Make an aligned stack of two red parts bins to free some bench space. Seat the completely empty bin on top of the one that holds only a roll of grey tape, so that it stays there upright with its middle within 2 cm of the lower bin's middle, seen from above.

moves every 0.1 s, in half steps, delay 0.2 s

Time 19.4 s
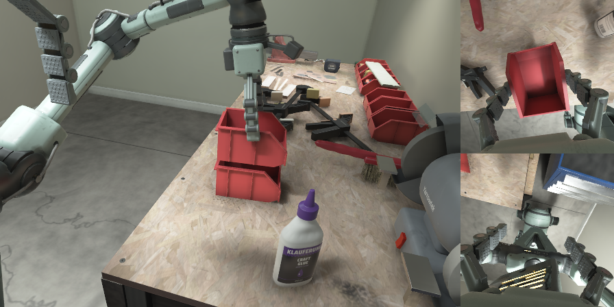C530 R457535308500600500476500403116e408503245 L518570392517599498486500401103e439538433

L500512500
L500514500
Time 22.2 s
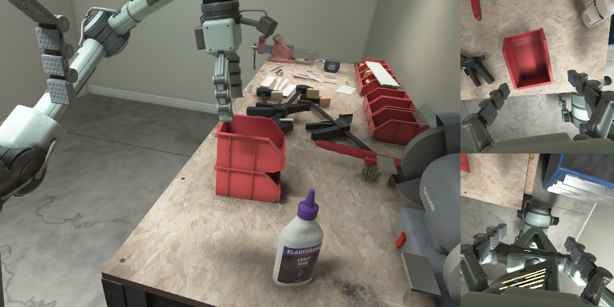C530 R457535308500600500476500403116e408503245 L504560389518598497485500401116e432538436

L475492494
L490498499500500502500
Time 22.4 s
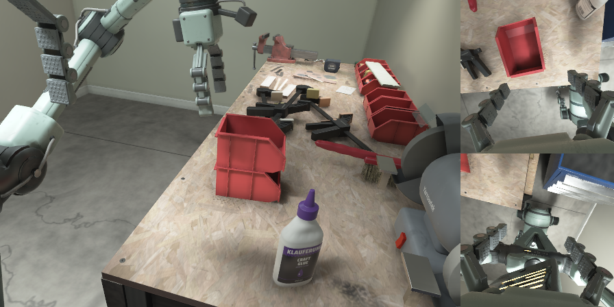C530 R457535308500600500476500403116e408503245 L496557387518598497485500401116e428539437

L498500500
hold
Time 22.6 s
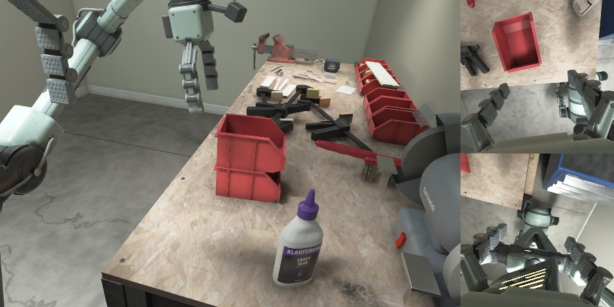C530 R457535308500600500476500403116e408503245 L493556387517598497485500401116e427539438

hold
hold
